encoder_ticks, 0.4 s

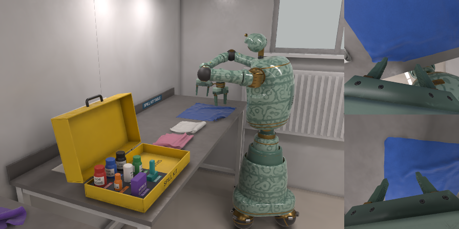R joints 117 18 -116 89 -100 82 -66, 537 -80 113, 9 -1 -100, -95 -32 -8, 74. L joints 107 33 -101 133 123 -97 97, 326 105 104, -5 1 -100, -53 -85 2, 74. Torso joints 288. Base. Camera -260 2138 667, 41 -86 -30, -90 -43 -1
3381,2251,726,3061,907,2976,1299,74,3267,2423,900,3562,3445,943,3147,74,288,0,0,2048

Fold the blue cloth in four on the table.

3352,2192,724,2977,918,2959,1094,74,3243,2370,891,3533,3421,965,3249,74,288,0,0,2048
